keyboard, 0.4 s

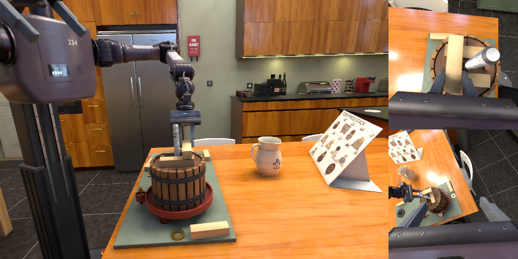R -257 -87 432, 62 78 4, -21 21 -95, 110. L -35 240 716, 2 88 -47, -100 0 -4, 31. Base. Camera 1265, -1 25 97, 100 3 0

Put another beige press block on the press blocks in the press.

L> f3 z15
